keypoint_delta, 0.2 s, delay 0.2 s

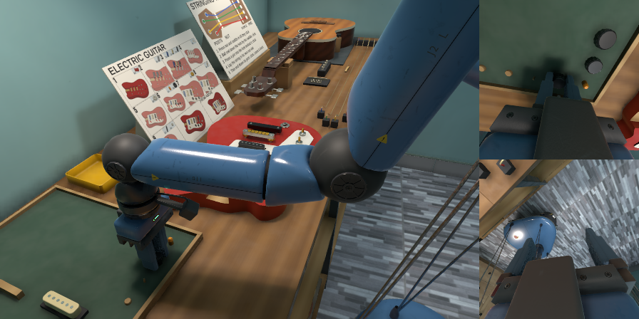R 474 410 960, 0 100 0, 74 0 67, 94. L -181 502 439, 1 100 0, 40 -1 92, 24. Base. Camera 529, -2 55 83, 100 4 0

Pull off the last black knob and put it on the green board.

R500500500 L501504500504500513493500487 B500500500
